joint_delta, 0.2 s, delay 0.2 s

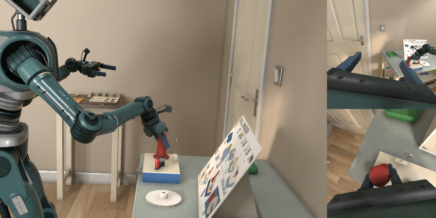R joints 42 33 -49 91 -141 70 24, 580 -165 900, 50 17 -85, 31 -95 -1, 36. L joints -16 36 35 132 -88 49 -43, 421 307 1146, 83 -55 -7, -55 -81 -17, 110. Torso joints 458. Base. Camera 119 -1556 1363, 30 93 -21, 95 -30 5

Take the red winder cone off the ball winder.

R507501503508506512501487 L500500500500500500500500 B500500500
